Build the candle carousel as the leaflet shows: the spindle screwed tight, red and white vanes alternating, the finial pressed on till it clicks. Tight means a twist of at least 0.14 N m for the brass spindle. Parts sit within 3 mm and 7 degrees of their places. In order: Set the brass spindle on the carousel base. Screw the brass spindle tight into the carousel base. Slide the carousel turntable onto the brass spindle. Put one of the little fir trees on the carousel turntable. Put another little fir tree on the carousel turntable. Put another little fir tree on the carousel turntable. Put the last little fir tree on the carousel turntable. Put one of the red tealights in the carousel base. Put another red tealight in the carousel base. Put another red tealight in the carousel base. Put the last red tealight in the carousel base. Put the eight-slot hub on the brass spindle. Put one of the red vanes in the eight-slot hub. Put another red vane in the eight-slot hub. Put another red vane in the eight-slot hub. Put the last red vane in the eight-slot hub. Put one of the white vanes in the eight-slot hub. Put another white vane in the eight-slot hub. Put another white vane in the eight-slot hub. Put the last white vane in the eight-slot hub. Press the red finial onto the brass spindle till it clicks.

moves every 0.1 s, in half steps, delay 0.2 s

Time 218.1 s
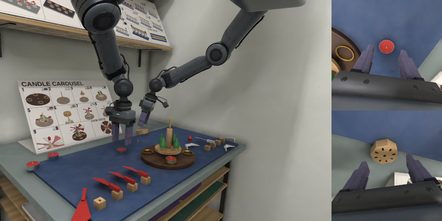C511 R475575527474596492488488401082e559479500 L463575455500600500414500550055e457467392

L502546499
L506544499
L500530500
L498516501
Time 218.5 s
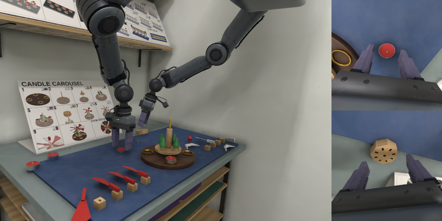C511 R475575527474596492488488401082e559479500 L464581455500600500413500550055e460469394

L500506500
hold
L500500500500500500460
L500500500500500500460
L500500500500500500460
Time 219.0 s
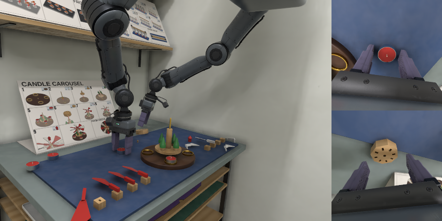C511 R475575527474596492488488401082e559479500 L463585455500600500413500550055e462470395

hold
L500500500500500500460
L500500500500500500463
hold
hold
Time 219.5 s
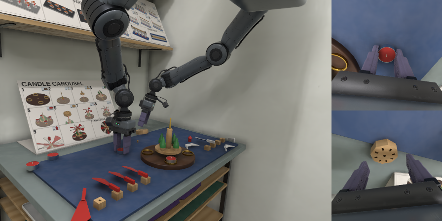C511 R475575527474596492488488401082e559479500 L463585455500600500413500550035e462470395

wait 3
L500484500
L504466501
L517450508500498500500
L537444515500496500500
L565452528500494500500
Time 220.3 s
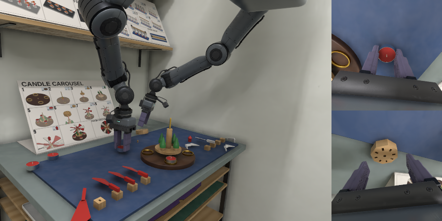C511 R475575527474596492488488401082e559479500 L464581455500600500413500550035e460469394

L588464536498494500500e519506531
L601470541498494500500e530510544
L601472541500492500500e537512544
L601478541500492500500
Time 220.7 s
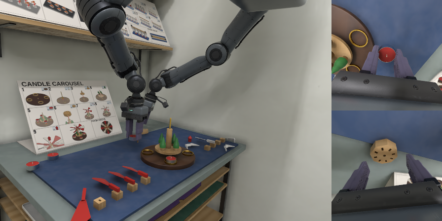C511 R475575527474596492488488401082e559479500 L477570461500600500412500547035e461469395

L597488540500492500500
L577516531500494500500
L553544521500496500500
L528554511
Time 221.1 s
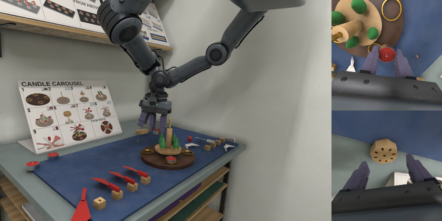C511 R475575527474596492488488401082e559479500 L500566470500600500409500541035e471472405

L509546504
L500526500
hold
hold
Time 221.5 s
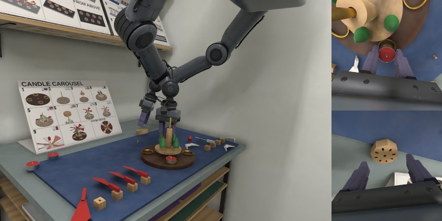C511 R475575527474596492488488401082e559479500 L507576472500600500408500540035e479475410

hold
L500506500
L500510500
L502510500500500498500
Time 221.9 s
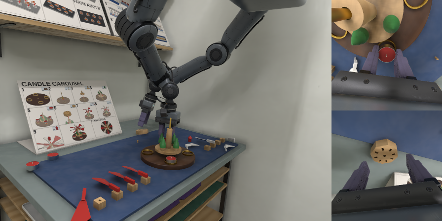C511 R475575527474596492488488401082e559479500 L507577473500600500408500540035e480475410

L500510500
L500510500
L500508500
L500508500
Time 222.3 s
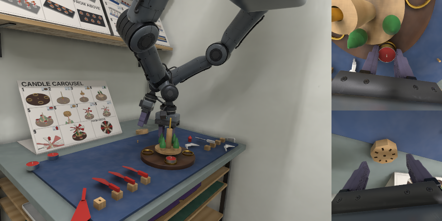C511 R475575527474596492488488401082e559479500 L507579473501600500408501540035e481475410

L500508500
L502506500
L502506500
L500500500500500500500
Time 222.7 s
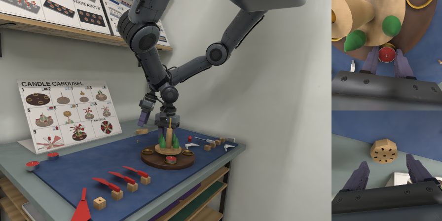C511 R475575527474596492488488401082e559479500 L507580473500600500408500540035e481476411

L502500500
hold
hold
L500500500
hold
L500500500500500500511
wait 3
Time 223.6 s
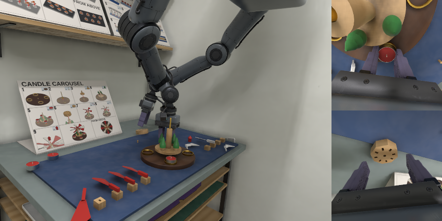C511 R475575527474596492488488401082e559479500 L507580473500600500408500540035e482476411

hold
hold
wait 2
L500472500
L498440500
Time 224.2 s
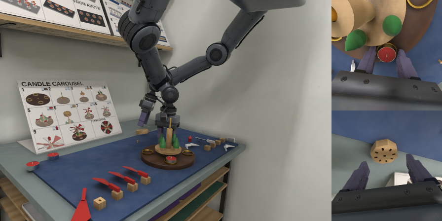C511 R475575527474596492488488401082e559479500 L507580473500600500408500540046e482476411

L483414494498504500500
L464404485498510501509
L427430470497518505500
L395468456494526507500
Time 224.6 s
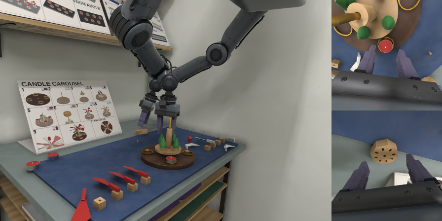C511 R475575527474596492488488401082e559479500 L505566472500600500409500542046e476474408

L381496449492530506500
L380512451492530506500
L382518451492532506500e451468464
L382518451494532509500
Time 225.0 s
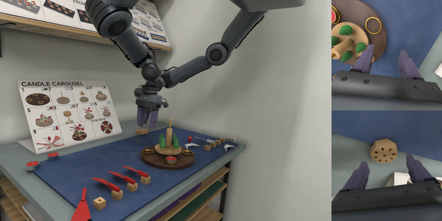C511 R475575527474596492488488401082e559479500 L482560463495600497419498559055e463468401

L380516451494530509500
L383516449494530507500
L382516451494530507500
L382516453494532507500
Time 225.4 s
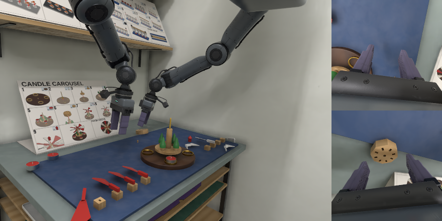C511 R475575527474596492488488401082e559479500 L456564452488599493436497577055e453462393

L382516453494532507500
L382516451494530509500
L384518453496530509500
L391520457496528507500e492486498
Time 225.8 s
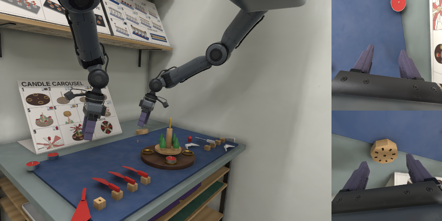C511 R475575527474596492488488401082e559479500 L429568441481598492456499590055e448457386

L420524466497522505500e500498510
L451528482497514503500
L480522491
L494506499500502502500
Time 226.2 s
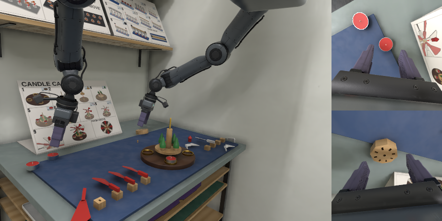C511 R475575527474596492488488401082e559479500 L408572433476597493474500597055e446454386

hold
hold
L502524500
L502546499
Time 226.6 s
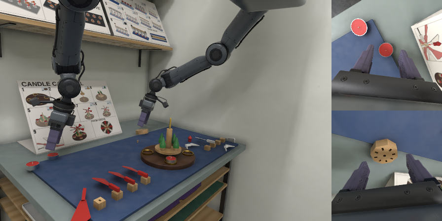C511 R475575527474596492488488401082e559479500 L407574432475596493476500597055e448456388

L504546499
L500532500502500500500
L500516500
L500504498500500500500
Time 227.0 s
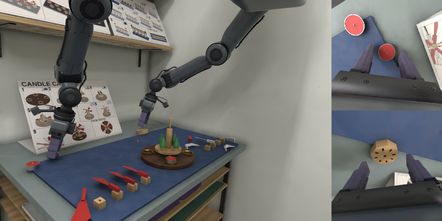C511 R476575527474596492488488401082e559479500 L407582432475597493476500597055e453461393

L500500500
L500500500500500500460
L500500500500500500460
L500500500500500500460
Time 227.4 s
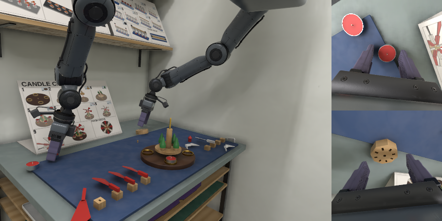C511 R475575527474596492488488401082e559479500 L407584432475597494476500597055e455462394

hold
L500500500500500500460
hold
hold
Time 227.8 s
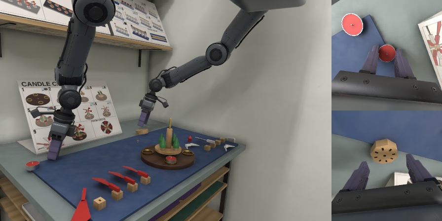C511 R475575527474596492488488401082e559479500 L407584432475597494476500597035e455462394

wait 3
L500482500
L500460500
L496430499
L500406500
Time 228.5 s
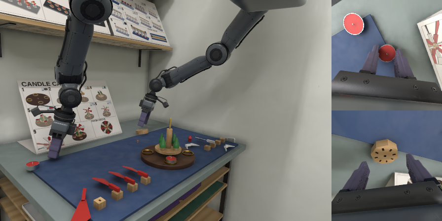C511 R476575527474596492488488401082e559479500 L407581432475597494476500597035e453461393

L502388500
L510382502e458430453
L530386505499504498500
L555394511499508498500
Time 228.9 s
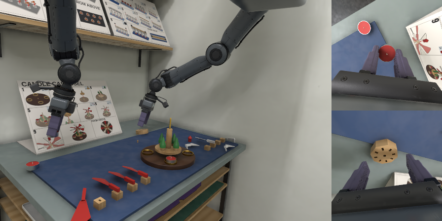C511 R475575527474596492488488401082e559479500 L408559432474596494476499597035e442449380

L581416515498512500500
L600436520498516500500
L614458523498518500500
L620474525500518500500e500490535
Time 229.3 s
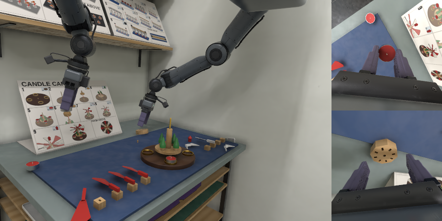C511 R475575527474596492488488401082e559479500 L421538435474596496483500599035e437438372

L623486528500518498500e498472561
L621494525499518498500e501464582
L624500524498518500500e512472597
L624502524500518500500e522474606
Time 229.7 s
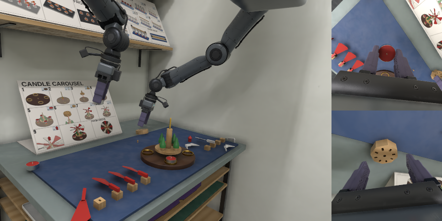C511 R475575527474596492488488401082e559479500 L448532440474596500497499600035e436434379

L622504523500520500500e532484606
L621504525498520500500e549490615
L623506526499518498500e563492616
L621506525499518498500e574496610
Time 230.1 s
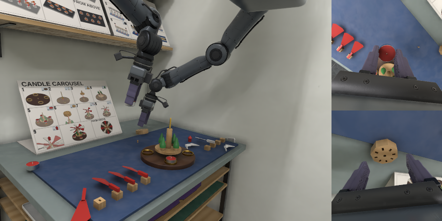C511 R475575527474596492488488401082e559479500 L475533445474596504512499599035e441429402

L620512523500518500500e581512598
L618522522500518500500e592522588
L612538521500518500500
L600552520500516500500
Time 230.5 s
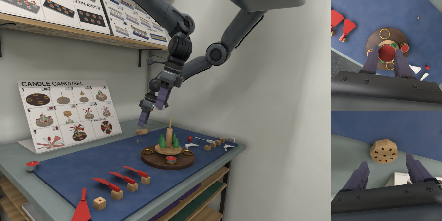C511 R475575527474596492488488401082e559479500 L502535450475597507526500597035e457429426

L581562515500512500500
L563568513500508498500e552576498
L545574511500506498500e530596468
L532580506502506500500e522598452
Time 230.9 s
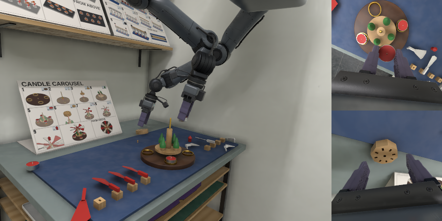C511 R475575527474596492488488401082e559479500 L523548454475597509536500593035e477440438

L520584503502504500500e519590445
L510584500e516580442
L502574500e511564447
L498558500e506546456
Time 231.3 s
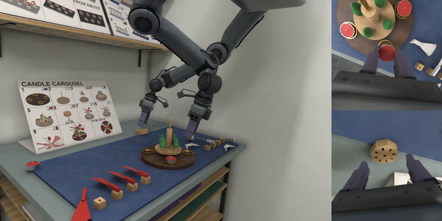C511 R475575527474596492488488401082e559479500 L530566455476597510539500592035e484460429

L496532499e500524475
Le496506491
hold
hold
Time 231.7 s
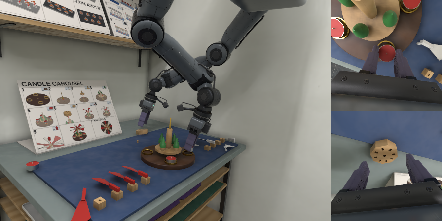C511 R475575527474596492488488401082e559479500 L530576455476597510539500592035e486471421

L498502500
L498504500500500498500
L499508498
L500510498500500498500
L502510499e499510487
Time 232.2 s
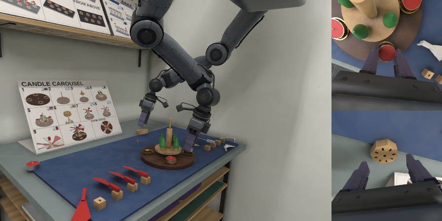C511 R475575527474596492488488401082e559479500 L529576455477597510539500592035e486471420

L500508500e500512484
L498508500e501510488
L500508502e501506494
L500508500
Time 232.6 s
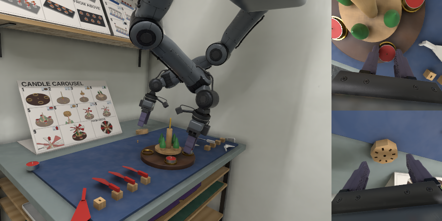C511 R475575527474596492488488401082e559479500 L530578455477597510539499592035e486473418

hold
hold
L500500500
hold
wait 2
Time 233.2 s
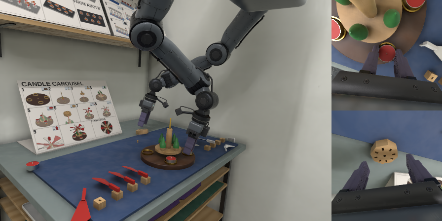C511 R475575527474596492488488401082e559479500 L529580455477597511539499592035e486473417

L500500500500500500511
hold
hold
hold
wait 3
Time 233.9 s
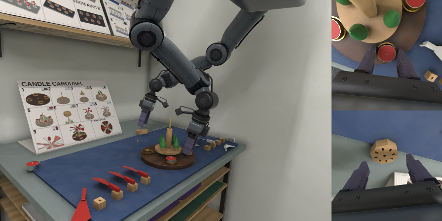C511 R475575527474596492488488401082e559479500 L529580455477597511539499592046e486473417

hold
L500474500
L500442498
L498412500
L496390499e475470519
L479384495499496498500e461434544
